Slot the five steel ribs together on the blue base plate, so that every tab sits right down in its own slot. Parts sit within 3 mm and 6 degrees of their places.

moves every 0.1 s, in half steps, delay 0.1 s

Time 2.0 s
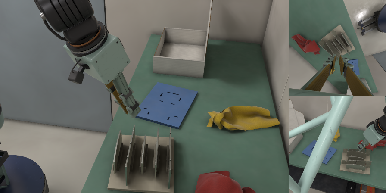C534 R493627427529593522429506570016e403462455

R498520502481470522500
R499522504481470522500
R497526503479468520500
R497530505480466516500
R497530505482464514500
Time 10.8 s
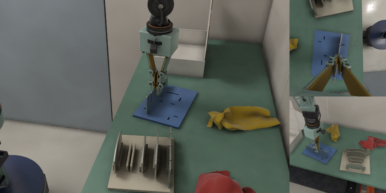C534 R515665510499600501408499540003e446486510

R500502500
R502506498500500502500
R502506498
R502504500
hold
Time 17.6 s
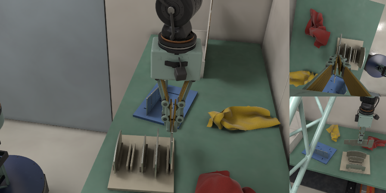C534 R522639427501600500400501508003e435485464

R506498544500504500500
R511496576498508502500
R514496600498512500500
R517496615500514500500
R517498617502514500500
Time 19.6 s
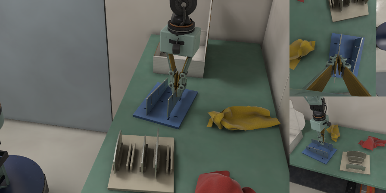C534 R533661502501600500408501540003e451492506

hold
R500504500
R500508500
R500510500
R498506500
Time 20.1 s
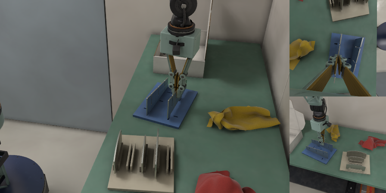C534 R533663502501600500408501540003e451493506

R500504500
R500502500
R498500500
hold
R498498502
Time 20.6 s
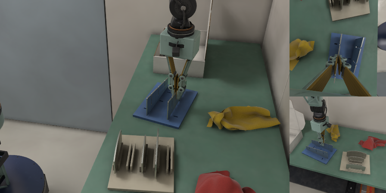C534 R533664502501600500408501540003e452493506

R498500502
hold
R498500500
hold
hold
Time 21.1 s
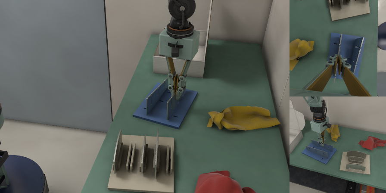C534 R533664502502600500408502540003e452493506

R500502500
R502506498502500502500
R502508498
R500506498
R500502500
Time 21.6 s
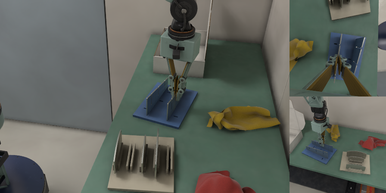C534 R533666502500600501408500540003e453495506

hold
hold
R500504500500500500510
hold
hold
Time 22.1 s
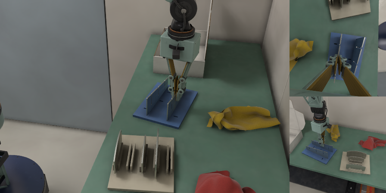C534 R533666502501600500408500540015e453495506

hold
hold
hold
R500478500
R498452498
R496420491
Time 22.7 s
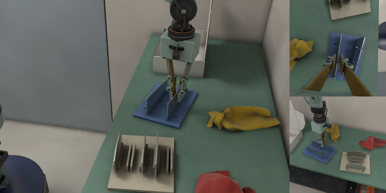C534 R533664502501600500408501540016e451492506

R489410475500498500500
R476430443500492500500
R461466411500488502500
R455496391500486502500
R453502391500486502500
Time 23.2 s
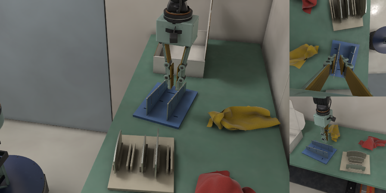C534 R527648488502600500406502534016e441481496

R451502390500486502500
R453502391500484502500
R453502391500484502500
R453502391498486502500
R451502390497486503500
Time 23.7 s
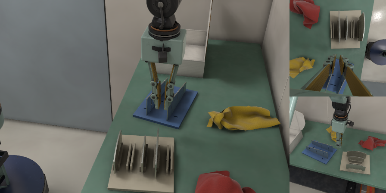C534 R515649460502600501402502520016e435479479

R452502395497486503500
R457502400498488502500
R463504412498488502500
R471502436
R482502461496496501500
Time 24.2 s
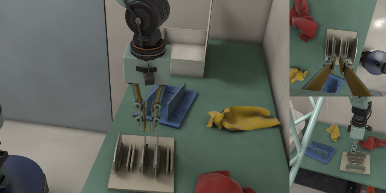C534 R505649436501600502400501510016e430479466

R491500484496498501500
hold
hold
hold
R502518500
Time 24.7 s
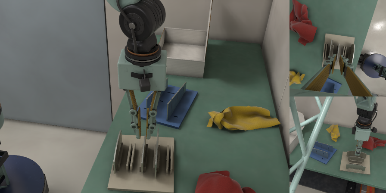C534 R503649431501600500400501508016e429479464

R502538498
R502558498
R500562500
R500550502
R500532500
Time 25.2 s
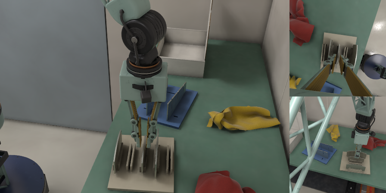C534 R503661431500600500400500508016e435486461

R498514500
hold
hold
R500498500500500500484
hold
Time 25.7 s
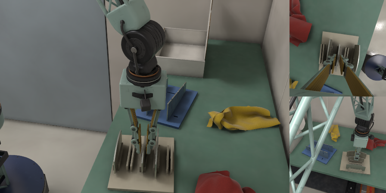C534 R503664431501600500400501508016e436487461

hold
hold
hold
hold
hold
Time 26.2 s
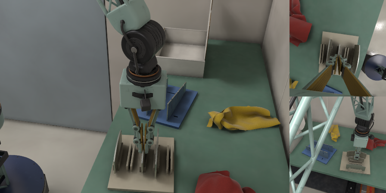C534 R503664431501600500400501508003e436487461

hold
R500482500
R500462500
R500434500
R500418500
R500412500
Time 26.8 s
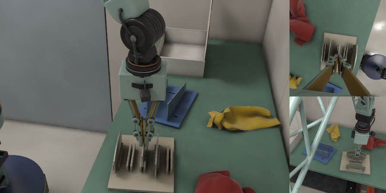C534 R503652430501600500400501508003e430480463

R500420500
R500444500
R500464500
R500486500
hold
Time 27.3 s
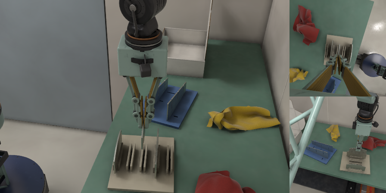C534 R503639431501600500400501508003e424474466

R500498500
hold
R502498502500498500500
R506500518500492500500
R512500538500486500500
R520498566498476500500
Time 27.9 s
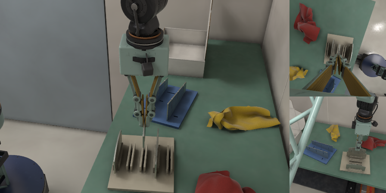C534 R504639434501600500400501502003e425474468

R527498588498468500500
R531498599500464500500
R533498600502462500500
R533498600502462500500
R533498600502462500500
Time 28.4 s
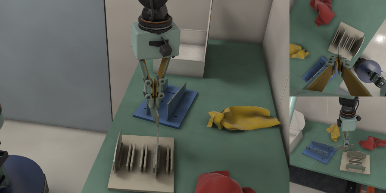C534 R512639459500600499404500471003e430473483

R533498600502462500500
R533498600504462499500
R532500602504464499500
R530500601502462498500
R530500601502462498500
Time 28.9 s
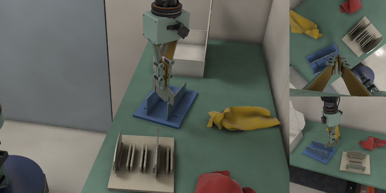C534 R520639485500600499420500440003e434474497

R533500600502462498500
R533504600502462500500
R533508600502462500500
R531514599502464498500
R530520595503464497500
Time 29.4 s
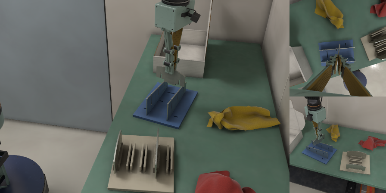C534 R528641511499600499445499416003e440479512

R525532579502470498500
R520538558502478498500
R511534531
R502526509
R498512500502500498500
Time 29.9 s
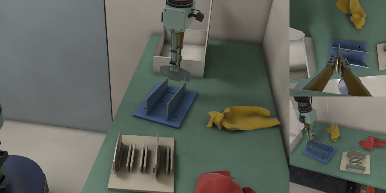C534 R532649524500600499460499408003e445485520

hold
hold
hold
R500508500
R498520500
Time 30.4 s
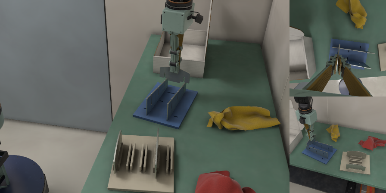C534 R532650524500600500460500408003e446486520

R498530500
R500534500
R500534500
R500536500
R500534500
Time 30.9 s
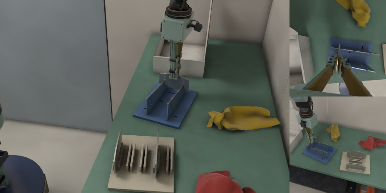C534 R532659524500600500460500408003e450490520

R500532500
R500520500
R500508500
hold
R500500502
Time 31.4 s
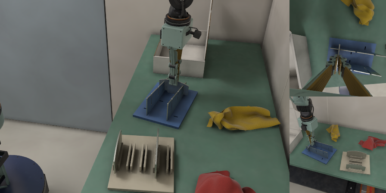C534 R532664524500600500460500408003e452493520

R501500504
hold
R502502502
hold
R500502502
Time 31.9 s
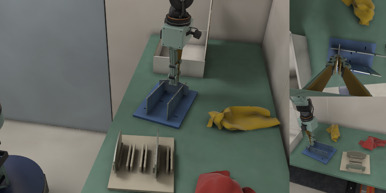C534 R532664524500600500460500408003e452494520

hold
hold
R500504500502500500500
R498506498
R498508498
R500506500
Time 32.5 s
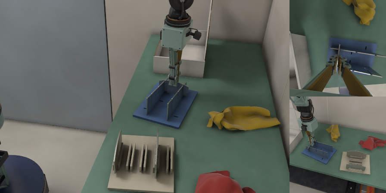C534 R532666524500600501460500408003e452494520

R500504500
hold
hold
R500502500500500500510
hold
hold
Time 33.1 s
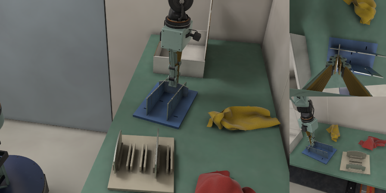C534 R532666524500600501460501408004e453494520

hold
hold
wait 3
R500482500
R500460498
R497428493500502500500
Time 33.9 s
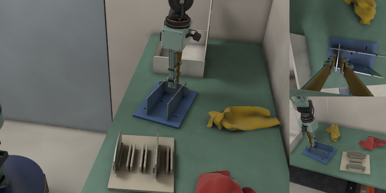C534 R532664524500600501460501408016e451492520

R491412484500506500500
R475426455500518500500
R459458425500528502500
R451488407502536502500
R446498402502538502500
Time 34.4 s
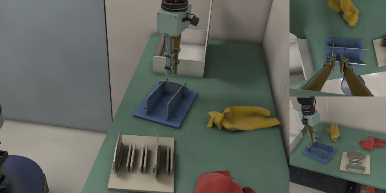C534 R526648513501600500447501415016e441480511

R446500402500538502500
R448502402499536504500
R448502402497536503500
R448502402498538502500
R446500404498538502500
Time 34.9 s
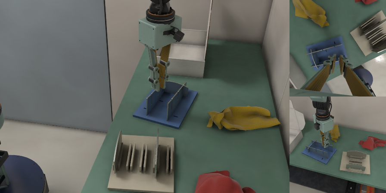C534 R513648488501600501422502438016e434475496

R448502402498536502500
R448502402497536503500
R448502404497538503500
R448500402498538502500
R448502402498536502500
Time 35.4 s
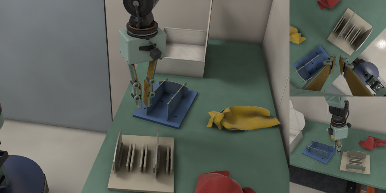C534 R499649462501600501405502468016e427471480

R446502404498536502500
R449502407497536503500
R454500414497534503500
R461502426498528502500
R471502446498520502500
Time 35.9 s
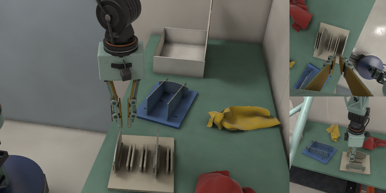C534 R487649440501600502400501497016e421470468

R481500467498512502500
R493500486
hold
R502500500498500502500
hold
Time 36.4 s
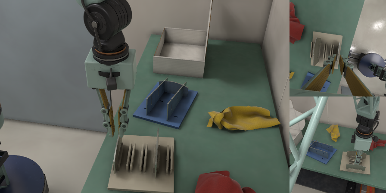C534 R483649432501600501400501507016e419470463

R500500500
R500504500
R500518500
R500536500
R500554500
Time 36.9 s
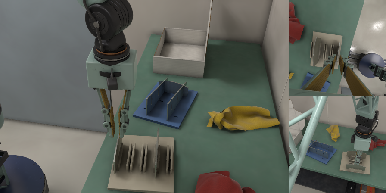C534 R483651432501600500400501507016e421472463

R500558500
R500548500498500500500
R500532500
hold
R500504500
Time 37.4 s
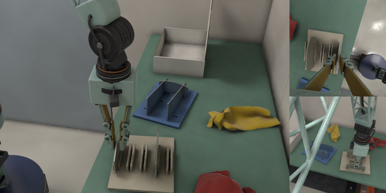C534 R483663432500600500400500507016e427479460

hold
R500500500500500500484
hold
hold
hold
